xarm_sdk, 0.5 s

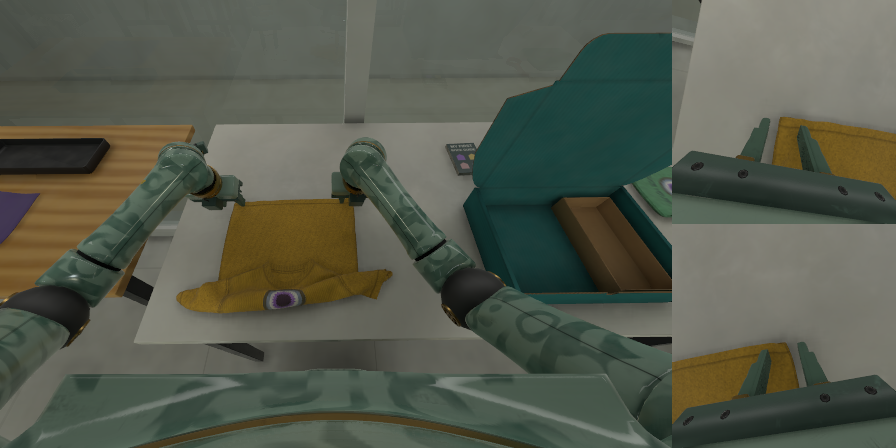R 558 -40 31, 34 5 -94, 3 -100 -4, 38. L 547 271 32, 35 -4 -94, 0 -100 4, 39. Base. Head 0 57. Camera 134 0 566, 54 0 -84, 0 -100 0
right.set_servo_cartesian([557.8, -40.1, 30.7, -177.3, -20.0, 1.0])
right.set_gripper_position(295)
left.set_servo_cartesian([546.8, 271.2, 31.5, 177.6, -20.2, 0.7])
left.set_gripper_position(302)
base.move(0.0, 0.0, 0.0)
head.move(0.0, 57.2)

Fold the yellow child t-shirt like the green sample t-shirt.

right.set_servo_cartesian([556.1, -39.0, 27.1, -177.3, -20.0, 1.0])
left.set_servo_cartesian([546.0, 270.3, 28.7, 177.6, -20.2, 0.7])
base.move(0.0, -0.1, 0.0)
head.move(0.0, 57.1)
